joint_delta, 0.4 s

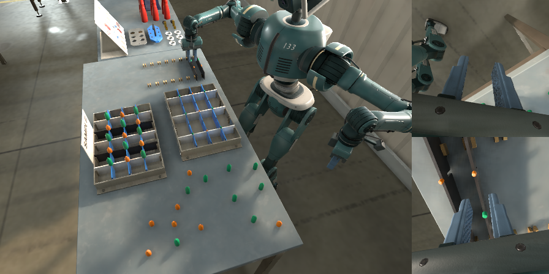R joints 107 125 -108 129 -100 92 -63, 197 -489 85, 0 0 -100, 93 -38 1, 24. L joints 129 106 -112 126 -89 108 -53, 275 445 175, 1 0 -100, 96 27 0, 32. Torso joints 411. Base. Camera 931 558 898, -40 -50 -76, -78 62 0

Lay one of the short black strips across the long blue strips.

R490497470495480467504500
